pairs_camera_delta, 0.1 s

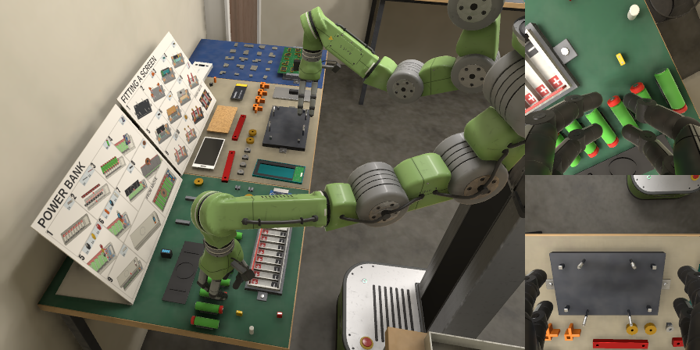R 147 -248 1357, -1 72 69, -15 69 -71, 126, tips 18 -74 147, 18 74 147, -18 74 147, -18 -74 147. L -87 252 951, 0 72 70, -68 51 -53, 20, tips 19 18 147, 18 -18 147, -18 -18 147, -18 18 147. Base. Camera 899, 1 -72 -69

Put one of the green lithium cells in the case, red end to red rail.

R: position x=+1 y=+0 z=+0 | L: position x=-23 y=+27 z=-28 rotation rx=-0.3 ry=-14.4 rz=-13.2 grip=+1 thumb thumb_x=+0 thumb_y=+0 thumb_z=-1 index index_x=+0 index_y=+0 index_z=+0 middle middle_x=+0 middle_y=+0 middle_z=-1 ring ring_x=+0 ring_y=+0 ring_z=+0 | base forward=+0 left=+0 turn_left=+0.0
